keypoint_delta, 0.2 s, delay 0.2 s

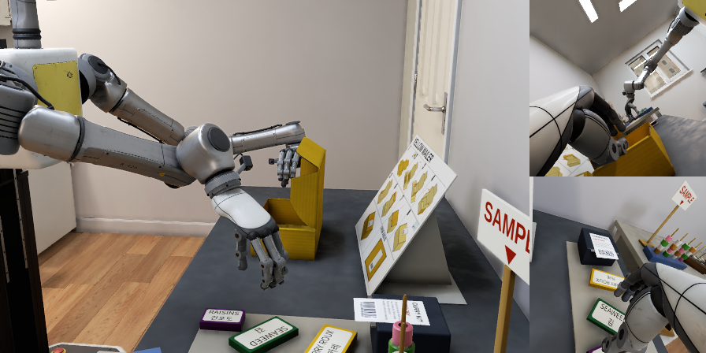R -11 396 852, 5 100 5, 66 1 -75, 67, tips 12 10 134, 25 93 136, 6 93 135, -11 94 131. L 54 404 1466, -15 59 -80, 10 81 58, 12, tips 17 -40 132, 24 -67 134, 6 -69 134, -11 -71 131. Base. Camera 1275, 0 26 97, 100 1 0

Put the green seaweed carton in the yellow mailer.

R509512458499501504505500497t500499500i500500500m500500501r500500500 L501500500501510506498491492t498509502i500496501m500498501r500499500 B500500500
